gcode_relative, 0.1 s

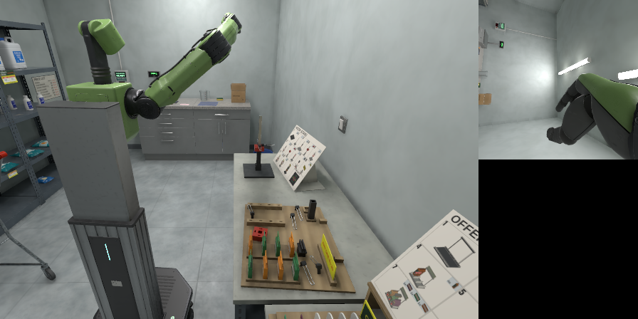R 540 -470 1679, 89 -41 -21, 46 72 53, 20, tips 15 23 124, 15 71 125, 7 44 74, -10 40 66. Base. Camera -878 -584 1579, 91 6 -42, 7 -100 1

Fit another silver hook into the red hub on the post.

G91 G1 X7.3 Y-15.0 Z-15.4 A2.0 B-0.5 C-2.1 S20.0
